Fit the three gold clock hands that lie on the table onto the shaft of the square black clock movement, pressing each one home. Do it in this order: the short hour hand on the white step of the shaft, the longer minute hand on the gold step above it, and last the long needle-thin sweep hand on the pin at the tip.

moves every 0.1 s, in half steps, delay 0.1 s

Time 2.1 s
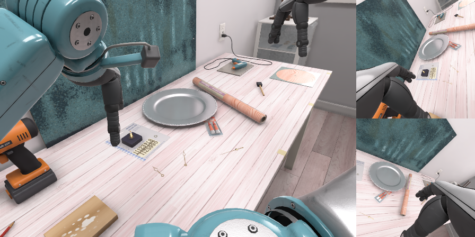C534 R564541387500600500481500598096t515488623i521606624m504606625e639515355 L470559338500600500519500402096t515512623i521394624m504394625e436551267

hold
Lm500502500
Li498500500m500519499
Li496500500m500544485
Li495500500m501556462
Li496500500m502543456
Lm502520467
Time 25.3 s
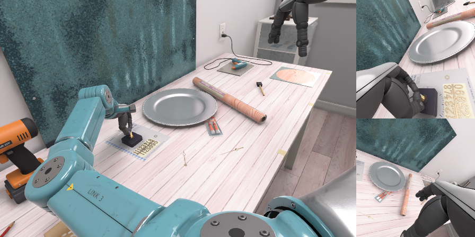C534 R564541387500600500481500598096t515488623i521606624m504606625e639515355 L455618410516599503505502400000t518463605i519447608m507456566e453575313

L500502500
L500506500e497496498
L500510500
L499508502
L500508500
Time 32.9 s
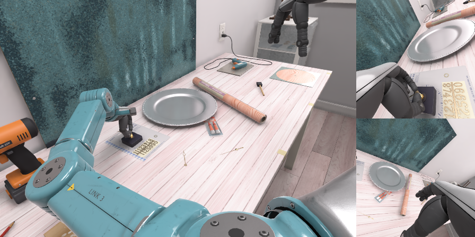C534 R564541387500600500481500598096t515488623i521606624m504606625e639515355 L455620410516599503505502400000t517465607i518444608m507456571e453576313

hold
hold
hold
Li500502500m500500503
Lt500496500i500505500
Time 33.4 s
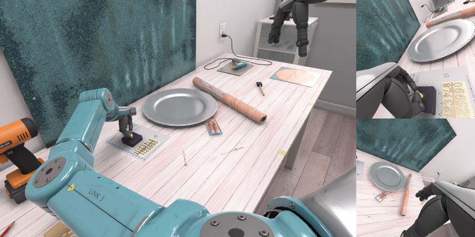C534 R564541387500600500481500598096t515488623i521606624m504606625e639515355 L455620410516599503505502400000t517464606i519442608m507456571e453576313

hold
Lt500501500i500501500
Lt501498498i501503497m500500499
L500504500m500500498
L500504500t501496498i501504498m500500497
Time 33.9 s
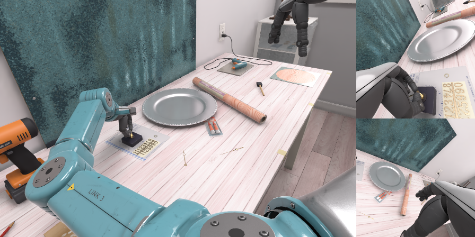C534 R564541387500600500481500598096t515488623i521606624m504606625e639515355 L455620410516599503505502400000t517464607i519445608m507456574e453575313

L500506500
L500508500m500500498
L501510498
L500512500
L500514500
L498516499
L498520496
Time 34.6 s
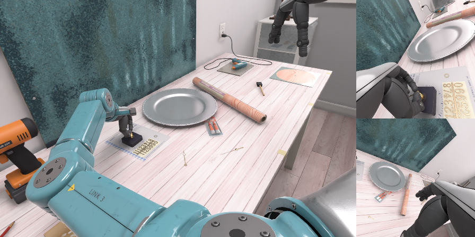C534 R565541387500600500481500598096t515488623i521606624m504606625e639515355 L455620410516599503505503400000t517463606i519446607m507456570e453576313

L499522497
hold
hold
L499522494
Lm500500499
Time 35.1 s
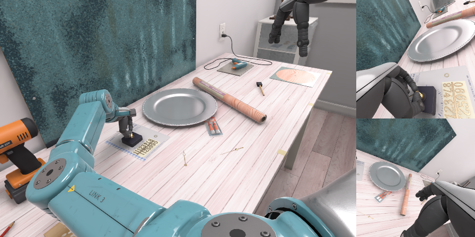C534 R565541387500600500481500598096t515488623i521606624m504606625e639515355 L455621410517599504505503400000t517464605i519446606m507456570e453576313

L499516497i500503500
L500502500t501496499m500500498
L500498500t501495498m500500497
L499496502
L499496502t501496499m500500497
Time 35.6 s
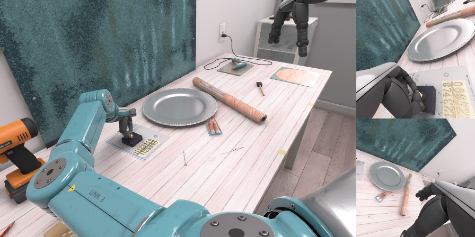C534 R564541387500600500481500598096t515488623i521606624m504606625e639515355 L455621410516599503505502400000t518463605i519445607m507456568e453576313

L499494502
Lm500499498
hold
hold
L500500500t500497499
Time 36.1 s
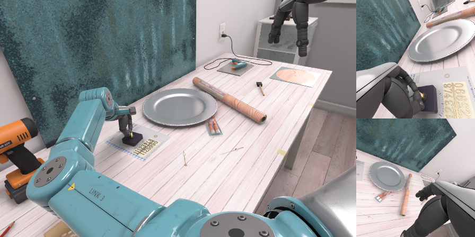C534 R564541387500600500481500598096t515488623i521606624m504606625e639515355 L455620410516599503505502400000t518462606i519446608m507455565e453576314

Lt500496498i501504498m500500501
L500504500t500494497i501506497m500501502
L500506500t501495498i501505498
L500506500t500498499i500501499m500500499
Lt500501500i500499500
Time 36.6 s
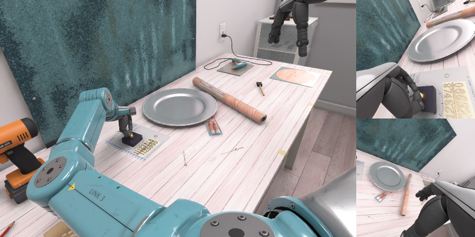C534 R564541387500600500481500598096t515488623i521606624m504606625e639515355 L455620410516599503505502400000t518462606i519446608m507456566e453576314

Lt500502500i500498500
Lt500503500i499497500
Lt500503500i499497500
Lt500505500i499496500
Lt500503500
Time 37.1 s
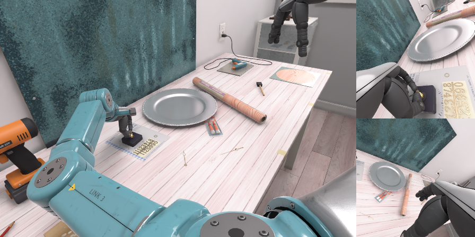C534 R564541387500600500481500598096t515488623i521606624m504606625e639515355 L455620410516599503505502400000t518465606i518443608m507456564e454576314

Lt500501500i500497500m500501504
Li500498500m500500506
Lm500500506
Lm499500506
hold
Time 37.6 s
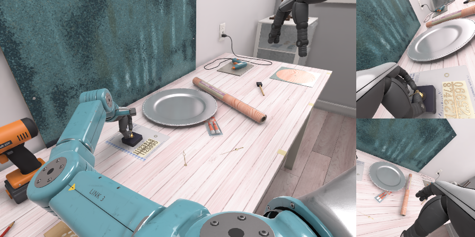C534 R564541387500600500481500598096t515488623i521606624m504606625e639515355 L455621410516599503505502400004t518467606i518439608m507456570e454576314

hold
L500494500
L500488500m500500501
L500480500
L501476498500502500500
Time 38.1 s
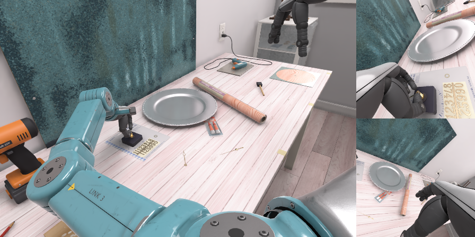C534 R564541387500600500481500598096t515488623i521606624m504606625e639515355 L455619411516599503505502400004t518467606i518439608m506457573e453575314

L508472495500514500500
L520472491500524500500
L531484485500530500500
L542496479500532500500
L547504475500534500500
